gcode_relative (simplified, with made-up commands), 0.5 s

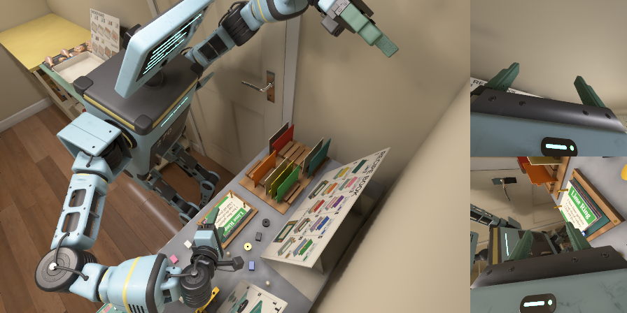R 458 -256 139, -28 88 -39, 25 -33 -91, 66. L 734 3 587, 77 -54 -34, -32 -78 54, 110. Base. Camera 711 -473 811, -36 53 -77, 89 44 -12

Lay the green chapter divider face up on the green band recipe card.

T1 G91 G1 X36.0 Y58.1 Z21.0 A-2.5 B-20.2 C2.9 S44.8
